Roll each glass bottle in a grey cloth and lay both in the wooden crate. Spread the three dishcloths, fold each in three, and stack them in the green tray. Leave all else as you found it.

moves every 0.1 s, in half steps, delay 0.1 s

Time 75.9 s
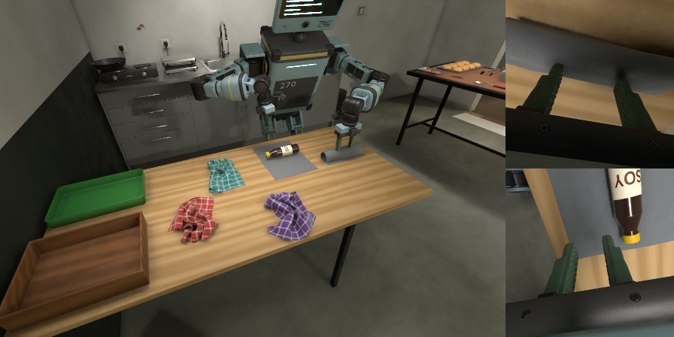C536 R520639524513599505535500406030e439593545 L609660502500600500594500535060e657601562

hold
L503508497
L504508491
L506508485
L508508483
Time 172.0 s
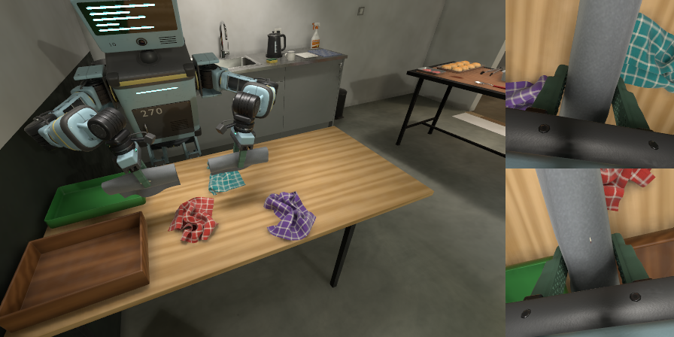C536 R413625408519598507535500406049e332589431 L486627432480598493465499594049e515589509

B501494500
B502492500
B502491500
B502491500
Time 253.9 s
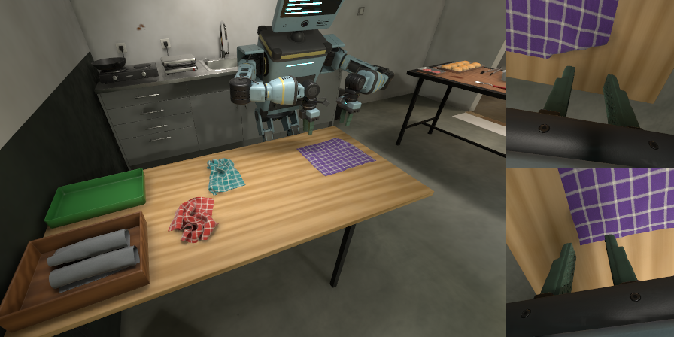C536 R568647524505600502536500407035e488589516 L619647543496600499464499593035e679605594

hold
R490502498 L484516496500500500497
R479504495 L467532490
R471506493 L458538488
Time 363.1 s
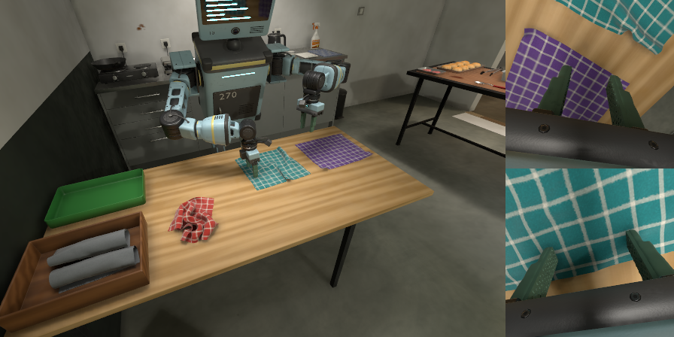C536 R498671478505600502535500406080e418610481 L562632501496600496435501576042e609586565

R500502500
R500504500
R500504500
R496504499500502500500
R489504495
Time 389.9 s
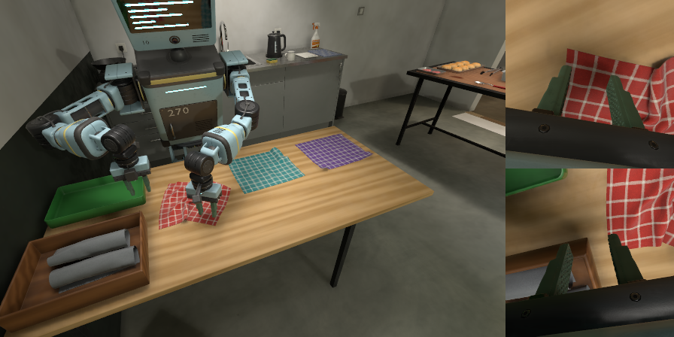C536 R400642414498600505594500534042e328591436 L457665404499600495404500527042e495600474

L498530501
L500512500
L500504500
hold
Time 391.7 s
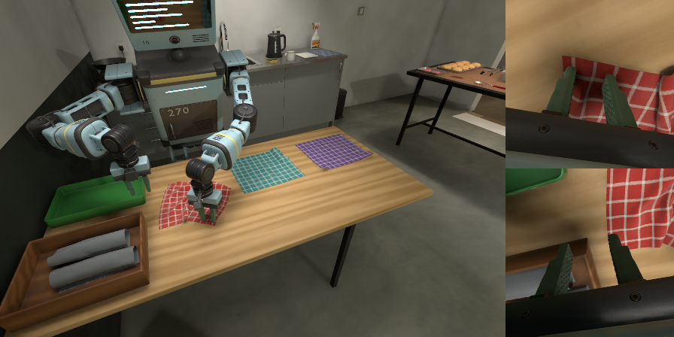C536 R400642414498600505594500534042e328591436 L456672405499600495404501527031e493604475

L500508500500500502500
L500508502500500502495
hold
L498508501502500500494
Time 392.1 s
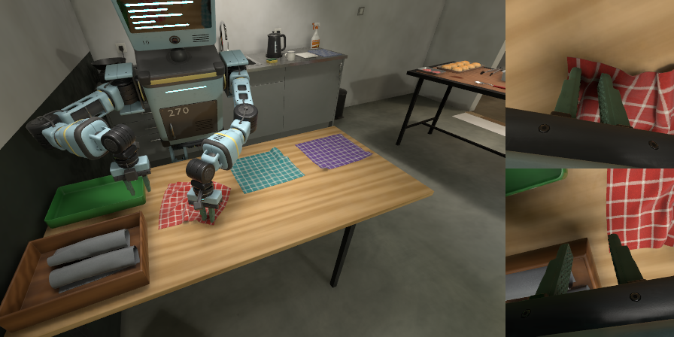C536 R400642414498600505594500534042e328591436 L457672405499600494404500527021e493604475

hold
L498508501500500500495
hold
L500508500501500502497
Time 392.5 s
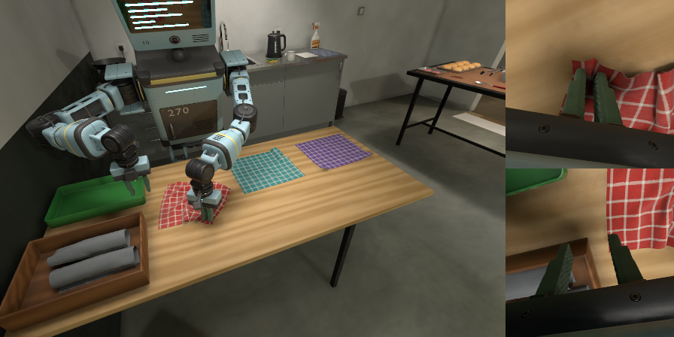C536 R400642414498600505594500534042e328591436 L456672405499600494404501527011e493604475

hold
L500510502500500500495
hold
L500508502
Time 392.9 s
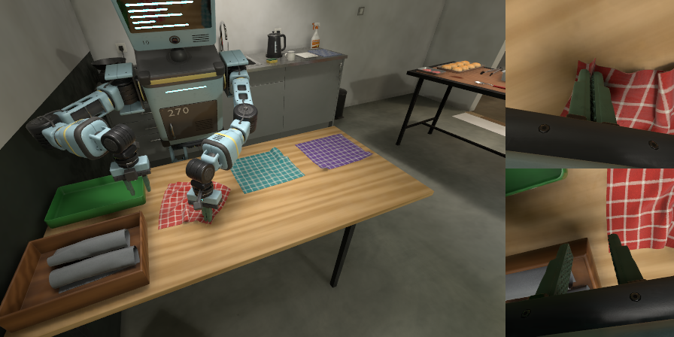C536 R400642414498600505594500534042e328591436 L456672405499600494404500527002e493604475

hold
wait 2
R503504495 L501496502
R504510491 L503486505
R506514491 L505478505502500500500
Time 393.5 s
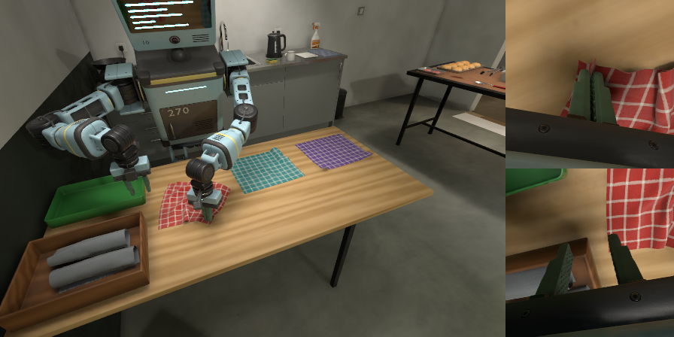C536 R401643413498600505594500534042e329592436 L457671405499600495404500527002e494603475

R510514492 L506476508502498500500
R515518489 L508482510502488500500
R519522488 L511490515502476500500
R524526487 L514496518500472500500
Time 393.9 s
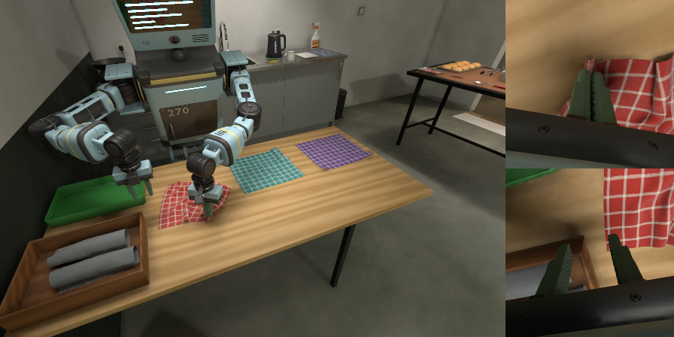C536 R403645411498600505594500534042e331593435 L458667406499600495403500524002e497602475

R526528488 L518498519500472500500
R528528488 L516500520502472500500
R528528488 L514500520502470500500
R528528488 L516500520500470500500
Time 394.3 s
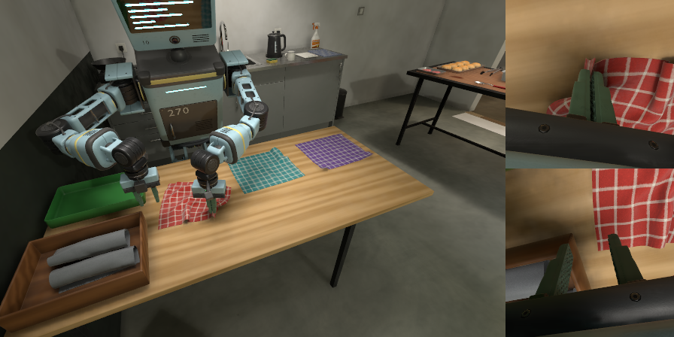C536 R408651408498600505594500534042e337596433 L461666410499600495400500503002e504602477

R526528488 L518500521500472500500
R526528486 L516498520500472500500
R526526488 L514498520502474500500
R514516493 L509500513502484500500
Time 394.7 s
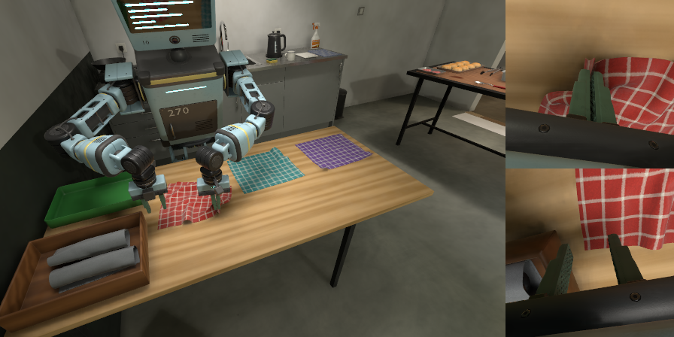C536 R414657406498600505594500534042e343599432 L464666415500600495402499481002e510603479

hold
R500500500
hold
R502504500500502500500
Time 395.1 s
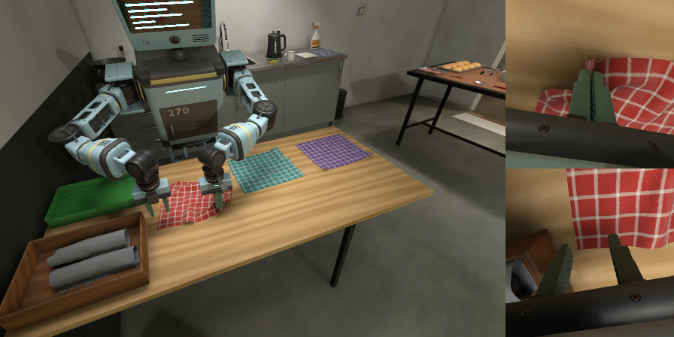C536 R416659405498600505594500534042e345600432 L466666416500600496403499474002e512603480

R507518498500506500500
R512534495500512500500
R514542493500516500500
R514544493500516500500
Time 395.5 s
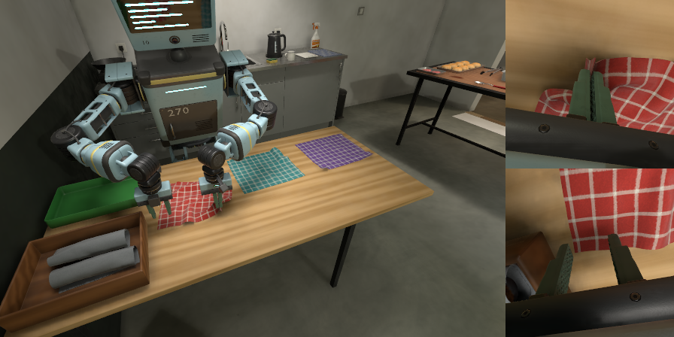C536 R417663404499600505595500530042e347601432 L466666416500600496403499474002e512603480

R509536496500510500500
R502526499
R500512500
hold
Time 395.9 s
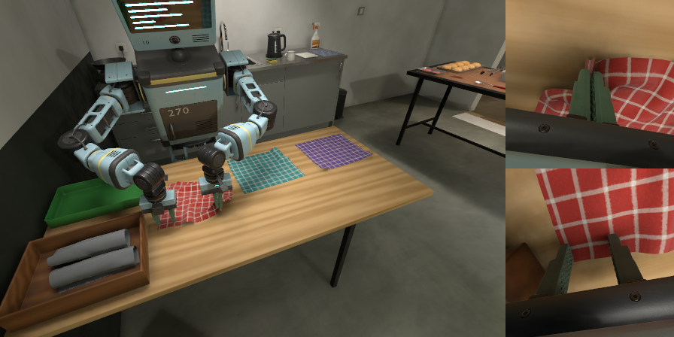C536 R419671403499600506597500522042e350605432 L466666416500600496403499474002e512603480

hold
R500500500
hold
R500504500
R500508500
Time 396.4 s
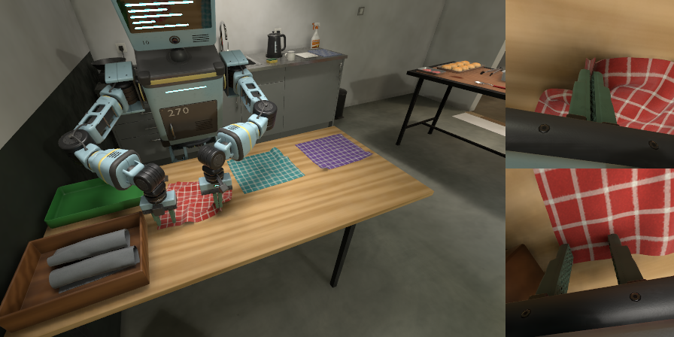C536 R419671403499600505597500523042e350605432 L466666416500600496403499474002e512603480

R500510500
R500510502
R500512502
R500510502500500500494
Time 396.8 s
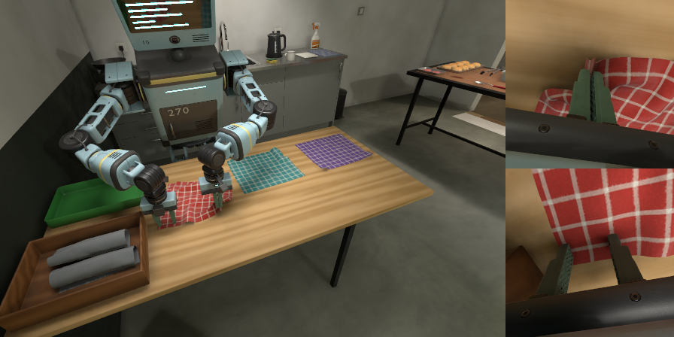C536 R419672403499600505597500522042e350606433 L466666416500600496403499474002e512603480

hold
hold
hold
R500510502502500500495
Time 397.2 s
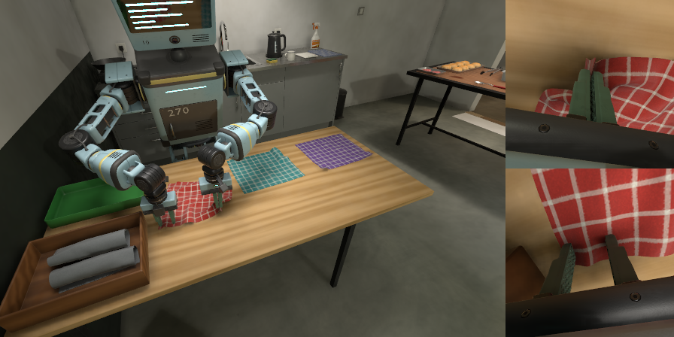C536 R419672403499600505597500522036e350606433 L466666416500600496403499474002e512603480

hold
R500508502502500500494
hold
R500510500500500500495
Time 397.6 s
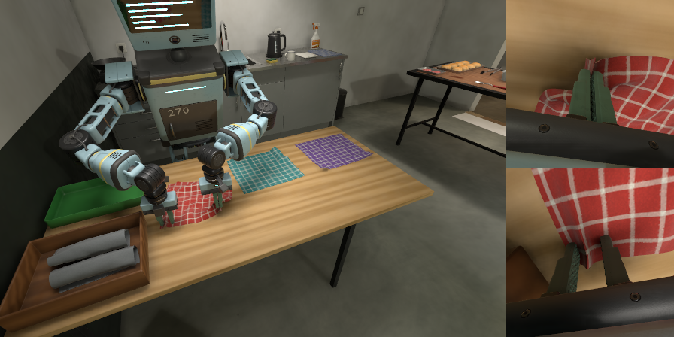C536 R420672404499600505597500522026e350606433 L466666416500600496403499474002e512603480

hold
R500508502502500500494
hold
R500510502502500500495
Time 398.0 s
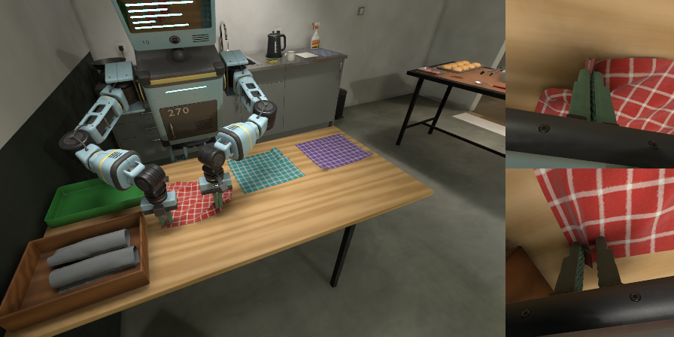C536 R420672403499600505597499522015e350606433 L466666416500600496403499474002e512603480

hold
R500510502500500502497
R501508502
hold
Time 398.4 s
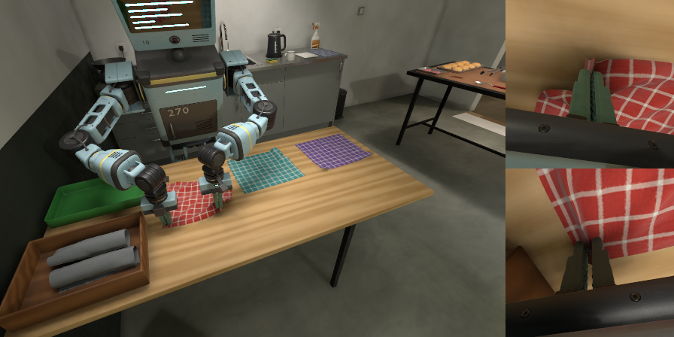C536 R420672403499600504598500522007e350606433 L466666416500600496403499474002e512603480

R501510502
hold
hold
hold
R500508502
hold
hold
R501510502
hold
hold
hold
R500508502
hold
R500510502
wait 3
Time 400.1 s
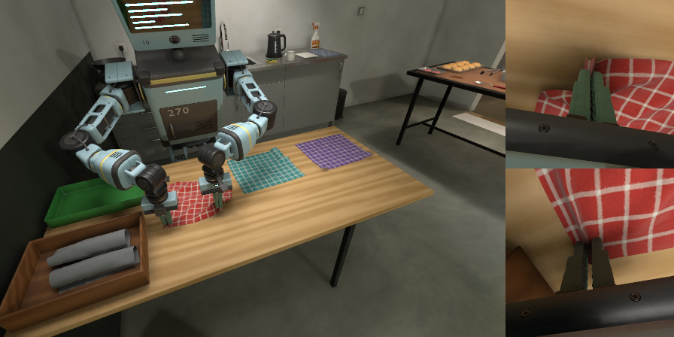C536 R420672403499600504598500522007e351606432 L466666416500600496403499474002e512603480

hold
hold
R500508502
hold
R500510502
hold
hold
hold
hold
R500508502
hold
R500510502
hold
hold
hold
hold
R500508502
hold
R500510502
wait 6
R500508502
hold
R500510502
hold
hold
hold
hold
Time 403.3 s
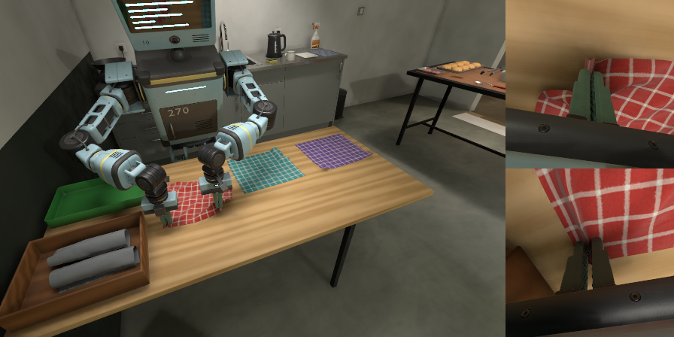C536 R420672403499600504598500522007e351606432 L466666416500600496403499474002e512603480

hold
R500508502
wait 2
R501486504502496500500 L501486502498496500500
R501462506502492499500 L503470505
R501442506502492499495 L502460509500496500500
R500438510502494500500 L501458515502494499500
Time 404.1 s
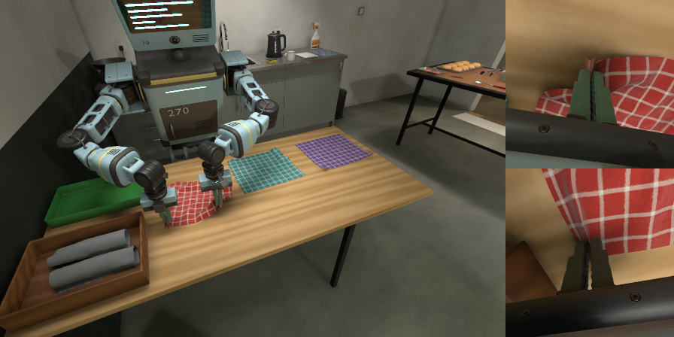C536 R420667404499600505597499526005e350604432 L466661417501600495404499472002e513602480

R499436514502494500500 L498452518
R499446512 L498456516500498500500
R499472506500498500500 L500478510
hold
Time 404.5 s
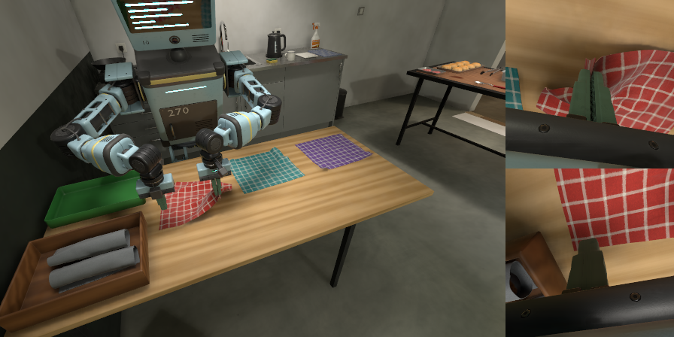C536 R420655407499600506596499529000e348599431 L466652420501600495405500470002e516597481

hold
R500502500
R500500500 L500500500
hold
R500502500500500500540 L500504500
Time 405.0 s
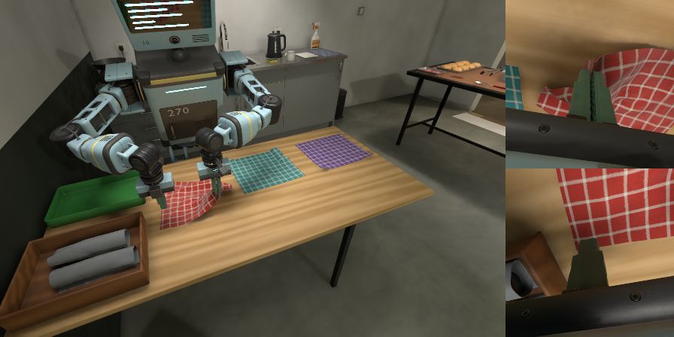C536 R420655407499600506596499529000e348598431 L466652420501600495405500470002e517597481

R500510498500502500540 L501516496
R500518498500502500535 L501526494
R499522498500502500500 L499528494
R499522498 L501528494
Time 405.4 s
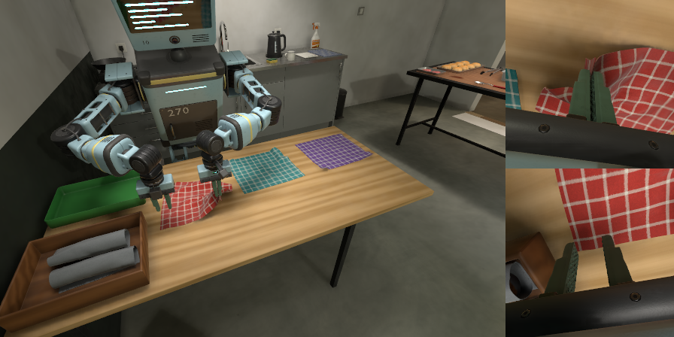C536 R420656406499600506596499528036e348599431 L466655420501600495405500470002e516598481

R501520496500502500500 L501528494
R501520496498502500500 L501528494
R500520498498504500500 L501528494
R499518498 L499524496500502500500
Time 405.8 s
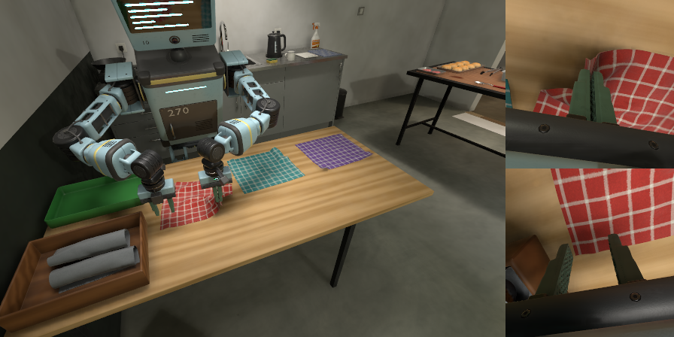C536 R420661406499600505596499527042e349601432 L466661418501600495405500470002e515601481

L499512498
R500502500
hold
hold
R503512497
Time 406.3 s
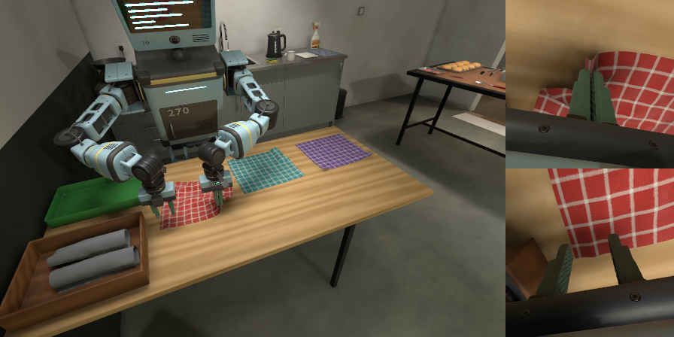C536 R420663405499600505597499526042e349602432 L466664418501600495404500471002e514603481

R508524492
R510530492
R510528492
R505524495
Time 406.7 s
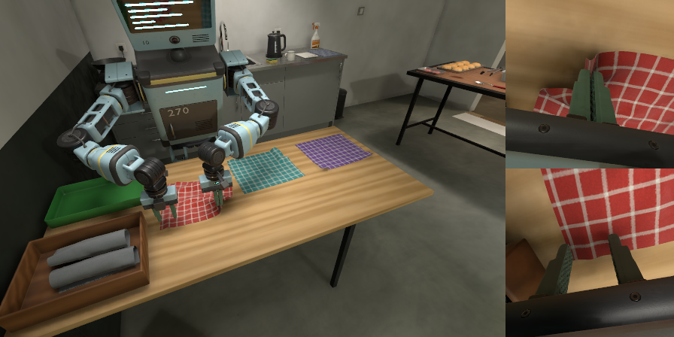C536 R421667404499600505597499526042e351604432 L466664418501600495404500471002e514603481

R500518498
R500510498
hold
R500500500
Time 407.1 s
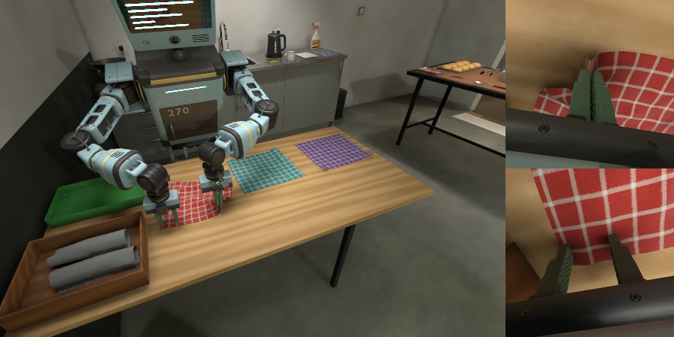C536 R422671404499600505597499526042e352606432 L466664418501600495404500471002e514603481

hold
hold
R500504500
R500508500
R500510500
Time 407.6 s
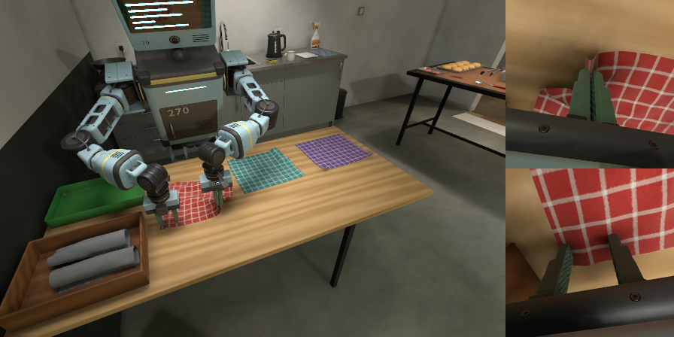C536 R422672404499600505597499526042e352606432 L466664418501600495404500471002e514603481

R500508500
R500510502
R500510502501500502494
hold
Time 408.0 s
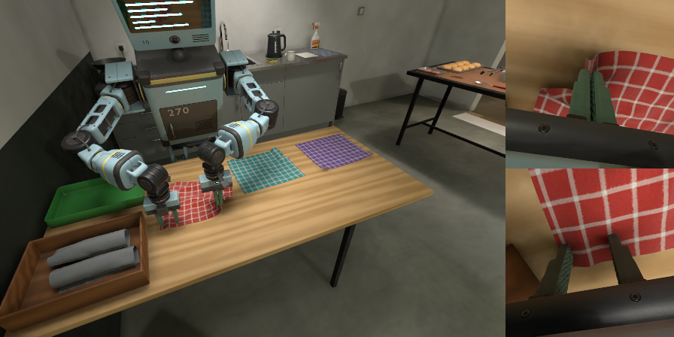C536 R422672404499600505597500526041e352606432 L466664418501600495404500471002e514603481

hold
R498510501500500500500
R498510501500500500494
hold
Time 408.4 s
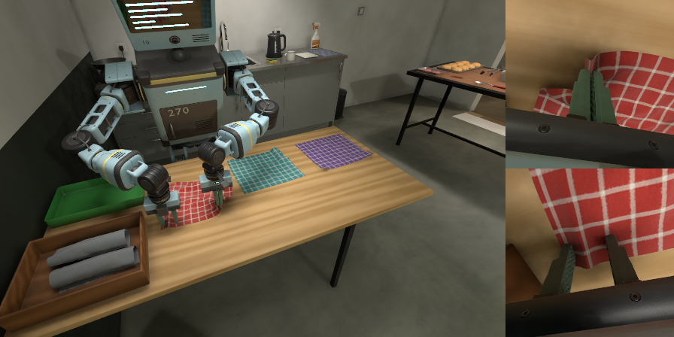C536 R422672404499600505597500526031e353606432 L466664418501600495404500471002e514603481

R500510500502500500495
hold
R498508501502500500494
hold
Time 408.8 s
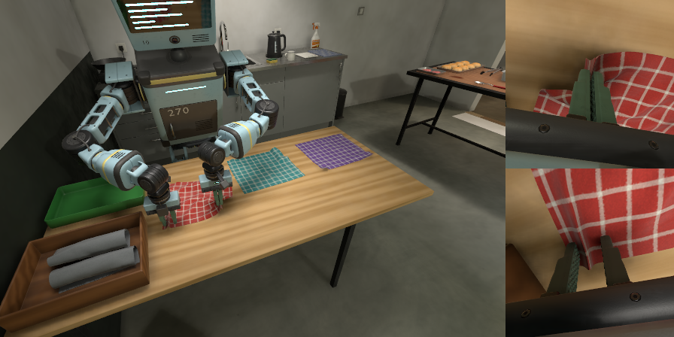C536 R422672404499600505597499525020e353606432 L466664418501600495404500471002e514603481

R498510501500500500495
hold
R500508502501500502495
hold
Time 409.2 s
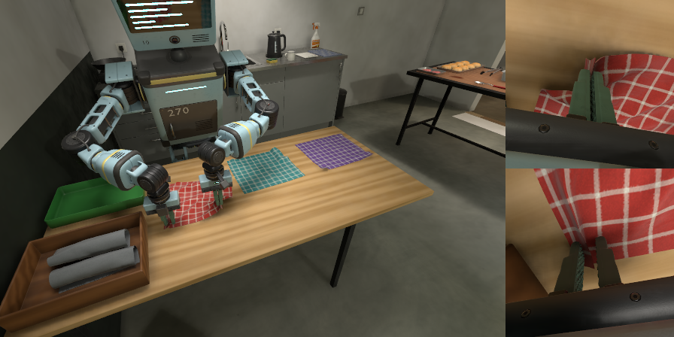C536 R422672403499600505597499525011e352606432 L466664418501600495404500471002e514603481

R500510502502498500496
hold
R500510502500500500500
hold
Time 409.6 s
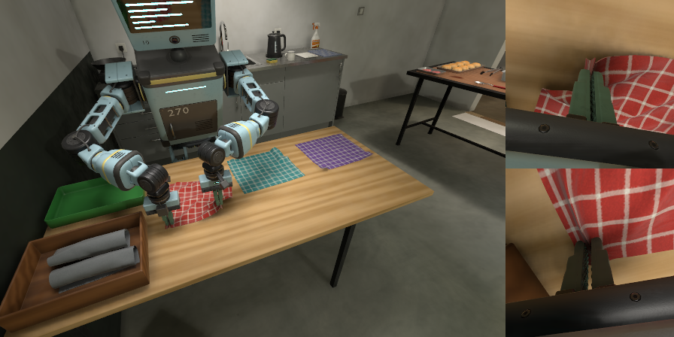C536 R422672403499600505597500526006e353606432 L466664418501600495404500471002e514603481

hold
hold
R500508502
hold
hold
R500510502
hold
hold
hold
hold
hold
R500508502
hold
R500510502
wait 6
R500508502
hold
R500510502
hold
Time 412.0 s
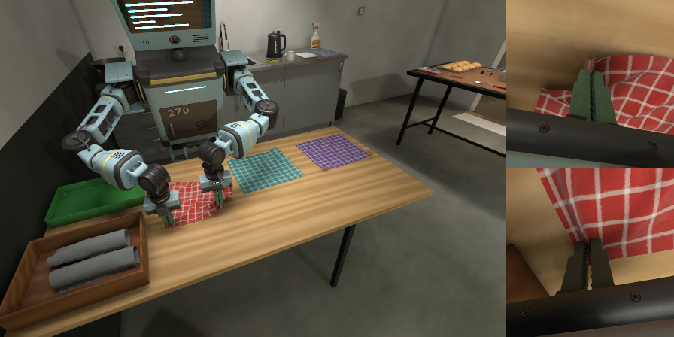C536 R422672404499600505597500526006e352606432 L466664418501600495404500471002e514603481

hold
hold
hold
hold
hold
R500508502
hold
R500510502
hold
hold
hold
hold
hold
hold
hold
R500508502
hold
R500510502
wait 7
R500508502
hold
R500510502
hold
hold
hold
hold
hold
R500508502
hold
hold
hold
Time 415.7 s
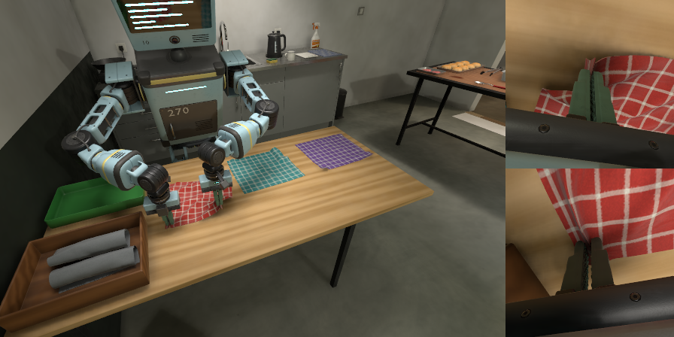C536 R422672404499600505597500526005e352606432 L466664418501600495404500471002e514603481

R500506502
hold
R500506500502500500495
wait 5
R501484504500498500500 L502490500
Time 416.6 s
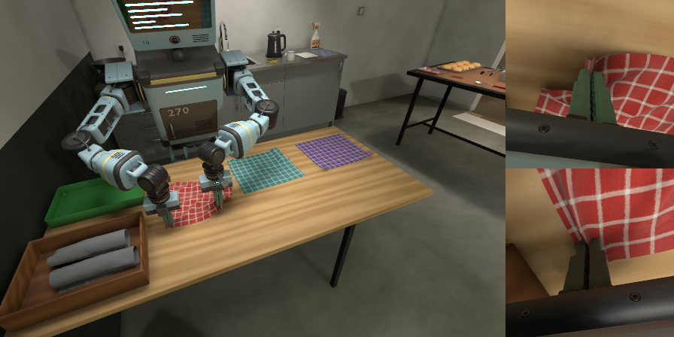C536 R422672403499600505597500526002e353606432 L466664418501600495404500471002e514603481

R502460507 L502476500
R502442507500498500500 L501466502
R500440510500496502500 L500462508
R499436514500496502500 L499454514500498500500
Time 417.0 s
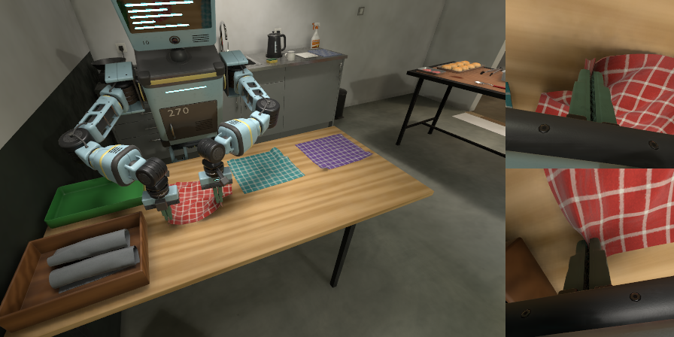C536 R422665405499600505596500527002e351603432 L466660418501600495404500471002e515600481

R497434520502496500500 L498448518500496500500
R496430524502496500500 L496442524
R494430525500494500500 L494436527500496498500
R494428525500494500500 L495434530
